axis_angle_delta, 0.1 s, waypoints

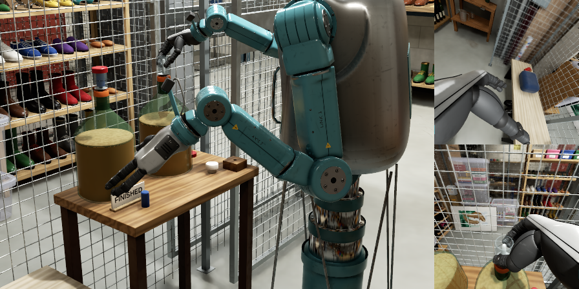R 611 -297 368, 37 50 -78, 81 -58 2, 30, tips 17 23 124, 18 68 125, 4 68 125. L 385 410 292, 78 -33 -52, -11 -91 41, 96, tips 15 12 123, 21 -106 124, 4 -106 125. Base. Camera -132 1377 705, 30 -90 -32, -95 -32 0

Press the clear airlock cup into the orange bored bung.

right position: -0.1 0.1 -1.9; rotation: 0.52 0.80 -0.28 0.9; gripper: 1.6; thumb: 0.3 4.5 -2.2; index: 0.2 -3.0 -1.2; middle: 0.1 -1.6 -0.6
left position: 0.1 -0.1 0.0
base: 0.0 0.0 0.0
